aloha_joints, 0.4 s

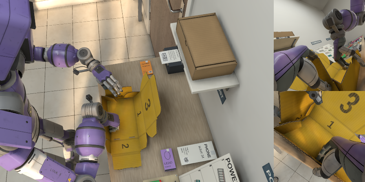R joints 52 31 -74 120 27 -93 76, 319 -30 19, -32 1 -95, 95 2 -32, 21, tips 15 26 125, 20 61 123, 4 63 123, -12 61 122. L joints -1 31 -5 112 109 -44 -83, 368 97 96, 39 -63 -67, -34 58 -74, 79, tips 20 -5 126, 21 -99 126, 4 -99 125, -13 -99 122. Torso joints 511. Base. Camera 392 -522 1214, 7 47 -88, 98 -18 -2
[-0.016, 0.534, -0.087, 1.955, 1.895, -0.767, -1.440, 0.83, 0.020, -0.005, 0.126, 0.021, -0.099, 0.126, 0.004, -0.099, 0.125, -0.013, -0.099, 0.122, 0.905, 0.535, -1.291, 2.089, 0.477, -1.631, 1.329, 0.22, 0.015, 0.026, 0.125, 0.020, 0.061, 0.123, 0.004, 0.063, 0.123, -0.012, 0.061, 0.122, 0.511, 0.000, 0.000, 0.000]

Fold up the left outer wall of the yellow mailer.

[-0.181, 0.496, 0.042, 1.965, 1.924, -0.704, -1.509, 0.84, 0.015, 0.004, 0.125, 0.021, -0.091, 0.126, 0.004, -0.091, 0.125, -0.013, -0.091, 0.122, 0.879, 0.530, -1.322, 2.114, 0.387, -1.655, 1.384, 0.25, 0.015, 0.024, 0.125, 0.020, 0.062, 0.123, 0.004, 0.064, 0.123, -0.012, 0.063, 0.122, 0.510, 0.000, 0.000, 0.000]
